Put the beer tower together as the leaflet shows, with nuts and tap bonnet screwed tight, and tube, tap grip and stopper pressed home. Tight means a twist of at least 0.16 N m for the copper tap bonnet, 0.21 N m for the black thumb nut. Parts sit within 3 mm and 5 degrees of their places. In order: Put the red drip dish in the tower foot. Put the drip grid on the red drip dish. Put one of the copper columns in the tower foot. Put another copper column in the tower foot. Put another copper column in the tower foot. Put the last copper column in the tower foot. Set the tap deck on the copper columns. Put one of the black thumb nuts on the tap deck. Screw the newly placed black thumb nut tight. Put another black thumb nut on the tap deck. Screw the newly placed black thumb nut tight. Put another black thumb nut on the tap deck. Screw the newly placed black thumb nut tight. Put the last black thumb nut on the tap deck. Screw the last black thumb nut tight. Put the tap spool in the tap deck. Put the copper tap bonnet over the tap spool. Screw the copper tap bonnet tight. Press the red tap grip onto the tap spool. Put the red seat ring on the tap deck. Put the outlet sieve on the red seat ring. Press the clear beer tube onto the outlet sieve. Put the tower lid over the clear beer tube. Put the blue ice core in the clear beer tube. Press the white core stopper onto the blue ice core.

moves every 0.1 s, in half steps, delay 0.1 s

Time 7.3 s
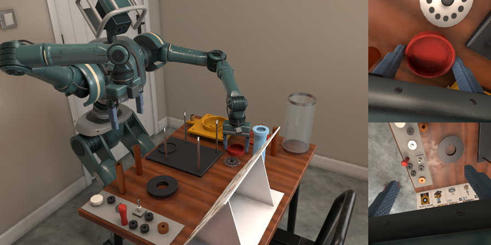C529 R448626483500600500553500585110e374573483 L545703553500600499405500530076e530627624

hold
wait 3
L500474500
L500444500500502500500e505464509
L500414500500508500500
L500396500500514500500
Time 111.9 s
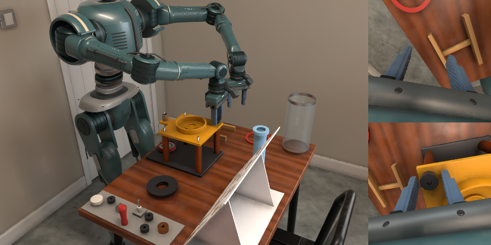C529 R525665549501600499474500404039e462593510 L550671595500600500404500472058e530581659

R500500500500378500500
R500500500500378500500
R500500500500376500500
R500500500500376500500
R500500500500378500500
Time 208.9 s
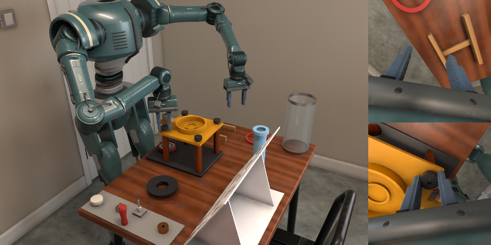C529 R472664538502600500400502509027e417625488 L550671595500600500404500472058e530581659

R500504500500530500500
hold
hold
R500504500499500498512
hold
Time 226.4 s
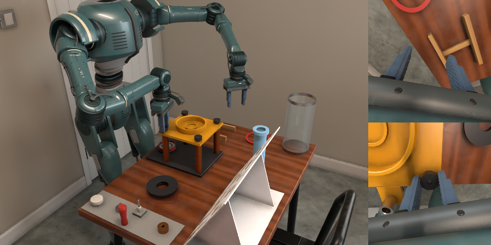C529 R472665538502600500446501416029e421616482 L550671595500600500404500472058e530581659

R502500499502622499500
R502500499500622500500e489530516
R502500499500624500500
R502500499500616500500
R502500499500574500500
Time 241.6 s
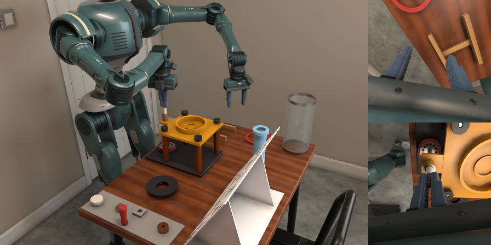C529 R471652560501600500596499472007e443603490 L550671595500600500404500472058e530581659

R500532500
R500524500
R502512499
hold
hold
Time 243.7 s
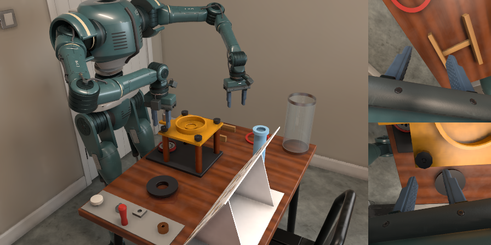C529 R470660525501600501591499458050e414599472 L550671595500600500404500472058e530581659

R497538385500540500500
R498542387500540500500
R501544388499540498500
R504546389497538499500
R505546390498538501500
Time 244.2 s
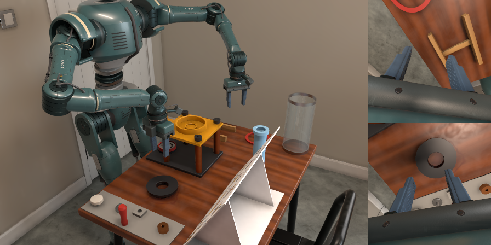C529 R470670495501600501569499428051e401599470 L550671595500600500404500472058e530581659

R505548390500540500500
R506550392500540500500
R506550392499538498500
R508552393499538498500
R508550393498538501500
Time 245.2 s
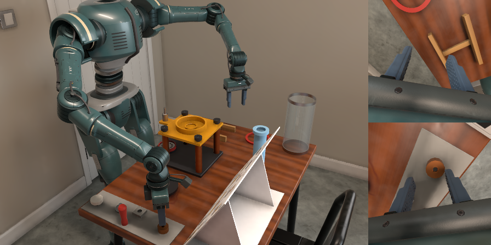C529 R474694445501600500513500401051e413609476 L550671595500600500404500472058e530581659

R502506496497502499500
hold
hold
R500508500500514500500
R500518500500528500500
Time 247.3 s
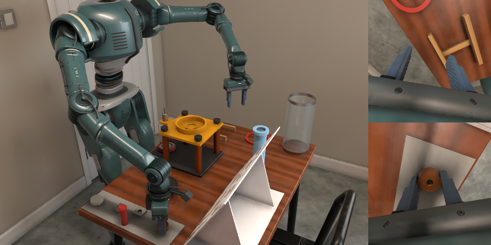C529 R475699444502600499502499400035e416612478 L550671595500600500404500472058e530581659

R498450564500430500500
R499450580501414502500
R499450589501406502500e465466481
R500452593503406501500e475468485
R499452596503404501500
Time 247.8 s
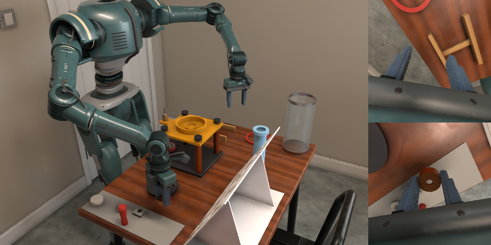C529 R474685465502600499572498431035e404602471 L550671595500600500404500472058e530581659

R499452596501404502500
R500452593500406500500
R502450594500404500500
R501454595501406502500
R502454597501404502500
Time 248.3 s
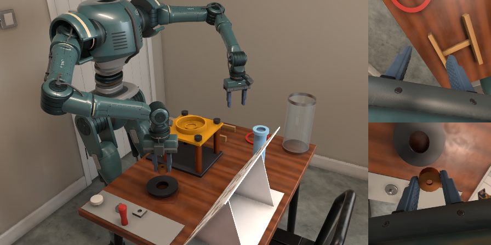C529 R473673490502600499599498511035e403597469 L550671595500600500404500472058e530581659

R499454596501404502500
R500456593501406502500
R501456595500406500500e541482503
R499456596500404500500
R499456596501404502500
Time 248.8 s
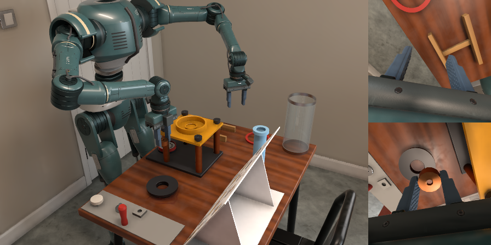C529 R472662513502600499562499579035e410595470 L550670595500600500404500472058e530581659

R499458596501406502500
R500458598500406500500
R501458595500406500500
R501458595501406502500
R499458596501406502500
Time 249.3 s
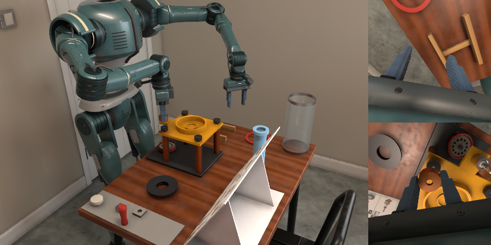C529 R472651538501600499479501598035e427591475 L550671595500600500404500472058e530581659

R500462593500408500500
R501478583500416500500
R500496567500430500500
R498516540502450499500
R499528514502468499500
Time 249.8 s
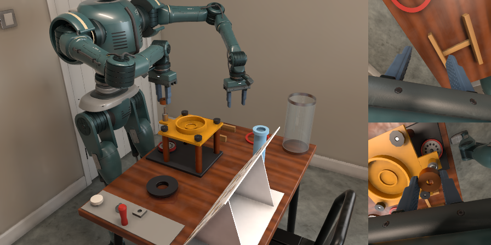C529 R471646559501600499417501555035e447588488 L550671595500600500404500472058e530581659

R499522503500484500500
R500508500
R502500499500500500500
hold
R500500500
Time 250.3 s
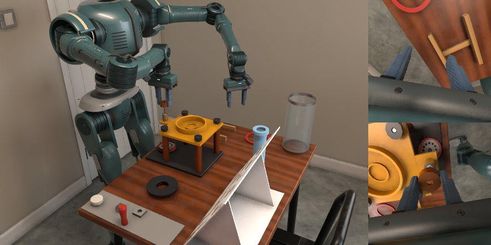C529 R471649560501600500413501549035e447589489 L550671595500600500404500472058e530581659

R500506500501500502500
R498514501
R499520498501500502500
R499524498
R500534500
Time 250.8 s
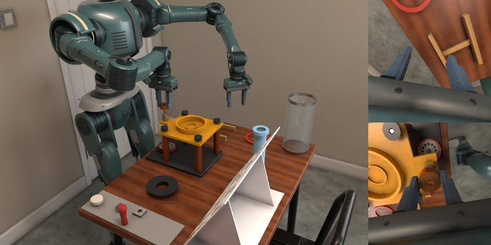C529 R471653559500600500413500549035e447591489 L550671595500600500404500472058e530581659

R501542502
R500538500
R500526500500508500500
R500514500500550500500
R502504499500594500500
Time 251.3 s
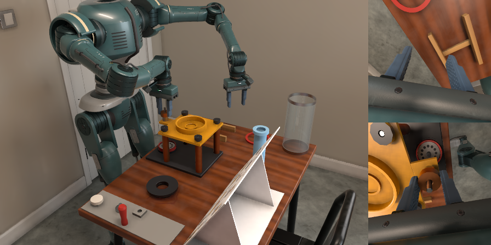C529 R471660560500600501420500560035e446596489 L550670595500600500404500472058e530580659

R502504499500620500500
R502506499500624500500
R502506499500624500500
R502506499500626500500
R502506499500626500500
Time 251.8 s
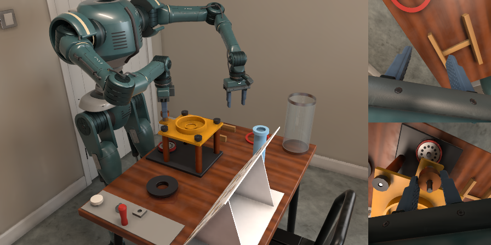C529 R471660560501600501505499600035e443602490 L550671595500600500404500472058e530581659

R502506499500626500500
R500506500501626502500
R500506500501624502500e481546511
R500506500501624502500
R500506500500626500500
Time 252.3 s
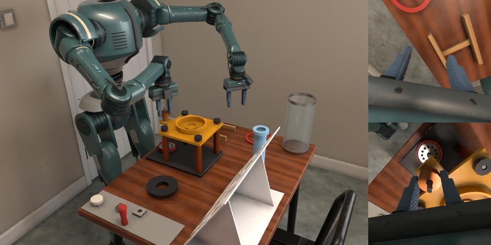C529 R471660560502600501596498528035e438614492 L550671595500600500404500472058e530581659

R502504499500626500500e490522511
R502504499501624502500e498504504
R502504499501624502500e499504503
R503504501500626500500e501500502
R503504501500624500500e499504503
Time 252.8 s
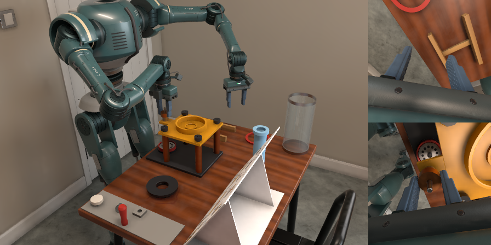C529 R471660560502600500567499426035e437617493 L550671595500600500404500472058e530581659

R503504501500626500500e498502501
R504504500500626500500e502498499
R504504500502624499500e500502500
R504502500502626499500e500500500
R506502499502626499500e498502501
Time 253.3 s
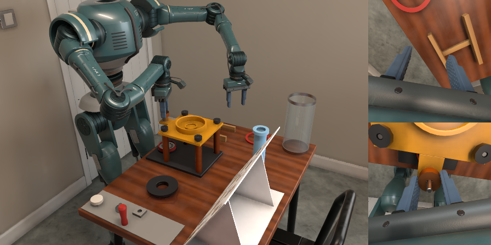C529 R471660560501600500463500407035e438617494 L550671595500600500404500472058e530581659

R506502499502626499500e498502501
R507502500502626499500e497502499
R507502500502626499500e496506500
R508502498501618497500
R508502498501576497500
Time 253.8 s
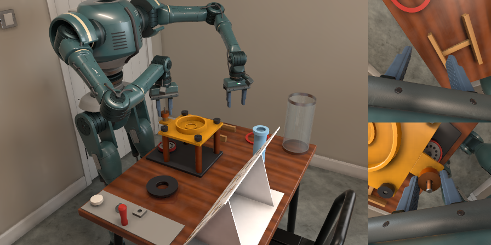C529 R471660560501600500400501490035e437619495 L550671595500600500404500472058e530581659

hold
R506502499501506497500
hold
R506502499501502497510
hold
hold
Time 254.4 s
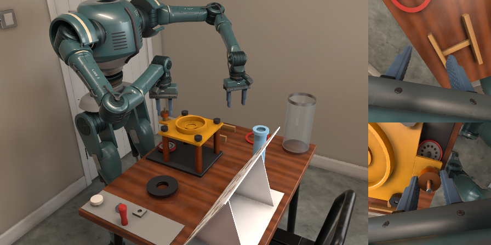C529 R472661560501600500400501505043e436621495 L550671595500600500404500472058e530581659

hold
R500498500500490500500
R502500499500450500500
R502500499500406500500
R500500500499382498500
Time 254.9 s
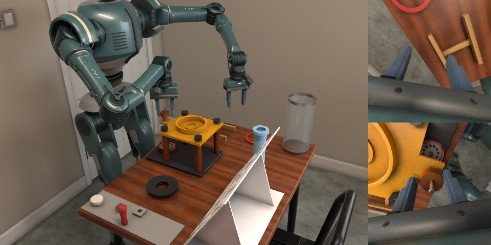C529 R472661560502600501402502481045e437617493 L550671595500600500404500472058e530581659

R500498500499376498500
R500498500498376501500
R500500500498378501500
R500500500500376500500
R500498500500376500500
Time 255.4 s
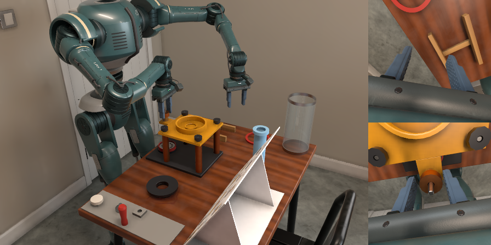C529 R472661560501600500463500407045e441609491 L550671595500600500404500472058e530581659

R500498500499376498500e518456494
R500500500499376498500
R500500500498376501500
R500500500498378501500
R500500500500376500500
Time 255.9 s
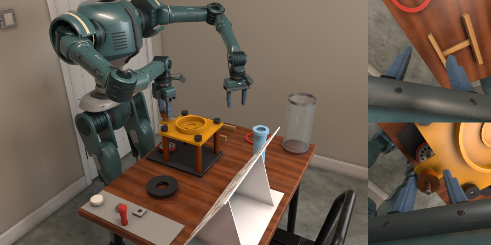C529 R472661559502600499576498435045e446597490 L550671595500600500404500472058e530581659

R500500500500376500500
R500498500500376500500
R500498500498376501500
R500500500497378499500
R501500502500376500500
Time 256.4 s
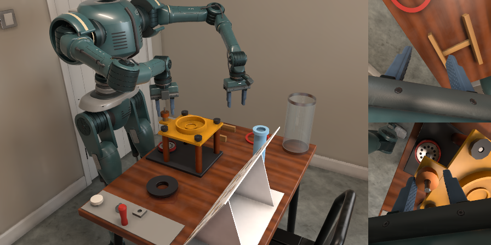C529 R472660559502600500596498530045e448591490 L550671595500600500404500472058e530581659

R500500500500376500500
R502498499500384500487
R500500500498426501500
hold
hold
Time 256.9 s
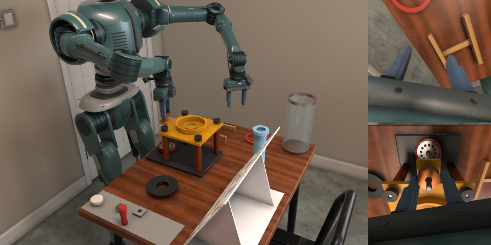C529 R472660559501600500528499596035e450584491 L550671595500600500404500472058e530581659

R501500502500508500500
R501500502502550499495
R501500502502596499500e495518499
R501500502502620499500
R502500503502626499500
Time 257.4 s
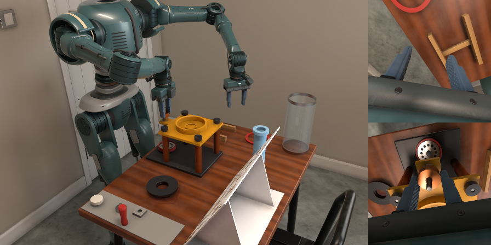C529 R472660559501600500565499576035e449587490 L550670595500600500404500472058e530581659

R503500505502626499500
R503500505502626499500
R506500506503626498500
R507500508503628498500
R509500507502626496500
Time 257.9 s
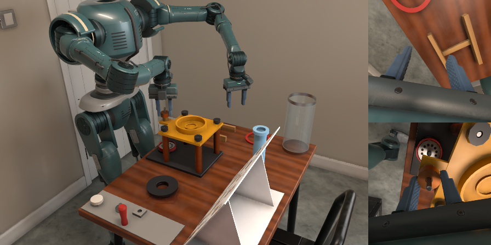C529 R471660559501600499599499485035e447594489 L550670595500600500404500472058e530581659

R510500506502628496500e490530503
R512500505502628496500
R514500503502628496500
R514500503502628496500
R514500501500628496500
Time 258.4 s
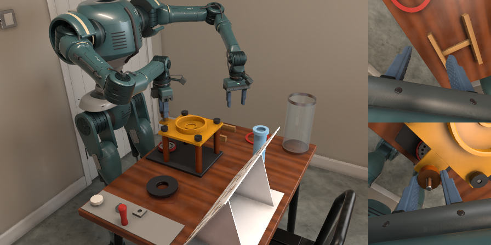C529 R470660560500600500519500402035e443605490 L550670595501600500404500472058e530581659

R513500499500628496500
R515500498500628496500
R514500496501628497500
R513500495499626498500
R512500493499628498500e484534512
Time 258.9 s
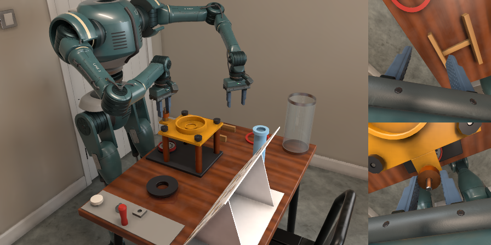C529 R471660560500600501420501440035e438615493 L550670595500600500404500472058e530581659

R510500494498620497500
R509500492498578497500
R508500493499534498500
hold
hold
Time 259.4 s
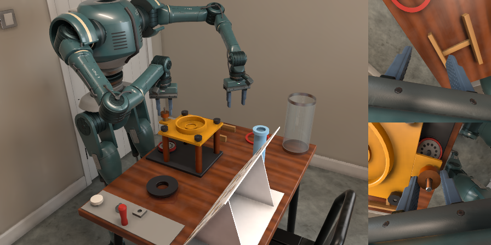C529 R472660561501600502400501502035e436620495 L550670595500600500404500472058e530581659

R507500491497504499510
hold
R504500495499502498500
hold
R500500500499492498500
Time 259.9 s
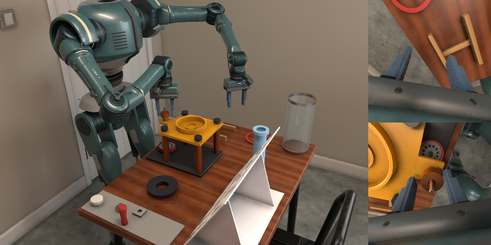C529 R473660560502600501400501504045e436620495 L550671595500600500404500472058e530581659

R500502500500450500500
R500500500498406501500
R502500499497382499500
R500500500500376500500
R500500500500376500500
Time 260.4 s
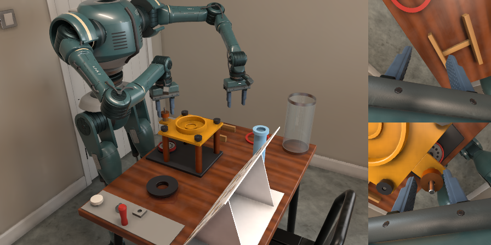C529 R472661560502600500420501440045e440612492 L550671595500600500404500472058e530581659

R500500500500378500500
R500500500500378500500
R500498500499376498500
R500498500499378498500
R500500500497376499500
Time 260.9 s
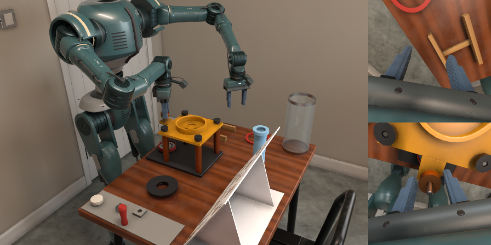C529 R472661560502600500518500402045e443603490 L550671595500600500404500472058e530581659

R500500500498376501500e517458497
R500500500498376501500
R502500499500376500500
R500500500500378500500
R500500500500376500500
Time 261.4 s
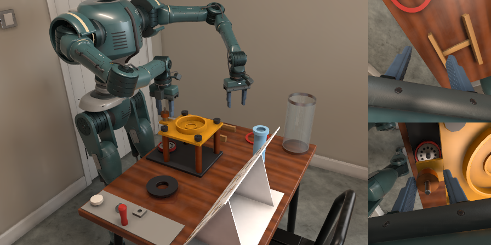C529 R472661560502600500593498463045e447595490 L550671595500600500404500472058e530581659

R500500500498376501500
R500500500497376499500
R500500500500376500500
R500500500500376500500
R502498499500386500487
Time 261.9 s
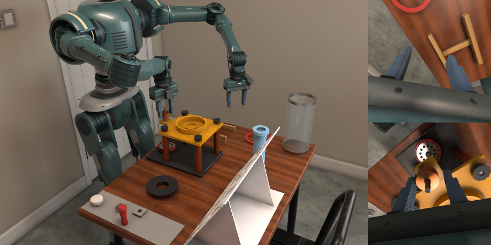C529 R472661559502600500573499568045e449587490 L550671595500600500404500472058e530581659

R500498500498426501500
R500500500498472501500
hold
R501502502500508500500
R501502502502550499496
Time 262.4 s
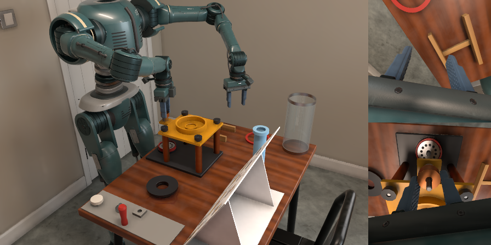C529 R472661559501600500527499596035e450584491 L550671595500600500404500472058e530581659

R499500503502596499500
R499500503502620499500e492522495
R500500504502626499500
R501500506502626499500
R504500507503626498500
